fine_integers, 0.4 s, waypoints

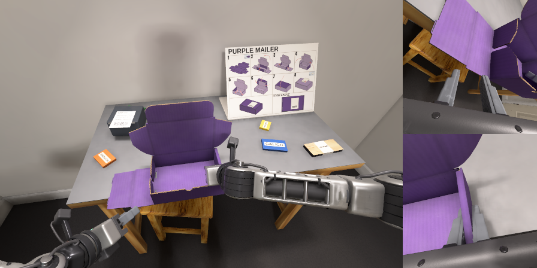R 461 -122 810, 69 1 -72, 1 -100 0, 9. L 358 153 795, 70 -41 -58, 1 -81 59, 34. Base. Camera 121 -12 1298, 72 -11 -69, -15 -99 0
46096,-12166,80973,-29109,-84,-11723,914,35777,15270,79517,23532,3301,9643,3362,0,0,0

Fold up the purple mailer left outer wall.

45276,-12244,80773,-29078,-110,-11724,22,38324,15389,73517,22598,3630,9236,3362,-48,11,1
